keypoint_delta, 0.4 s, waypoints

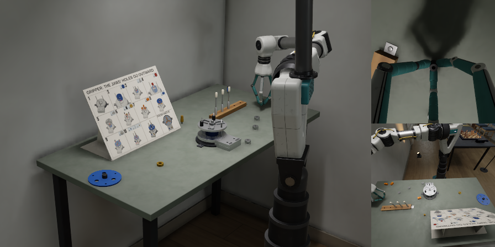R 374 1013 2592, 0 100 0, 72 0 -69, 9, tips 0 -11 199, 11 6 199, -8 6 199. Base. Camera 1043, 0 40 92, 100 -1 0

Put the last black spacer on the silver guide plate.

R420453351507501494494501506t500511496i487492495m512490494 B500500500
